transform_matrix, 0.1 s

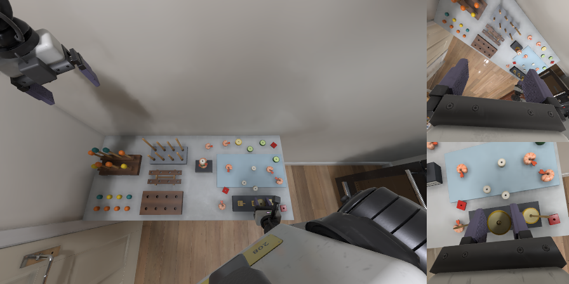R 96 -217 166, 58 -33 -74, -50 -87 0, 41. L 593 134 637, 0 0 -100, 0 -100 0, 94. Base. Head -30 69. Camera 208 -28 925, 31 -18 -93, -50 -86 0
right matrix: 0.644 -0.497 0.581 0.096 -0.368 -0.868 -0.334 -0.217 0.670 0.001 -0.742 0.166; gripper: 0.041
left matrix: 1.000 0.000 0.000 0.593 0.000 -1.000 0.000 0.134 0.000 0.000 -1.000 0.637; gripper: 0.094
base: 0.000 0.000 0.000
head: -0.526 1.200

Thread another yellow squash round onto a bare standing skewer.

right matrix: 0.645 -0.497 0.580 0.096 -0.369 -0.868 -0.333 -0.217 0.669 0.001 -0.743 0.130; gripper: 0.039
